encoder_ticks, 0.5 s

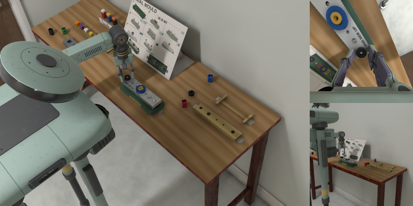R joints -95 98 81 112 79 96 106, 578 283 81, 0 0 -100, -83 56 0, 38. Torso joints 590. Base. Camera -108 -880 1437, 37 53 -76, 75 -66 -9
963,3160,2964,3317,2947,3140,3258,38,590,0,0,2048

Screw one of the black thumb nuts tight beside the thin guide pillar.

954,3215,3000,3318,2910,3084,2535,38,590,0,0,2048
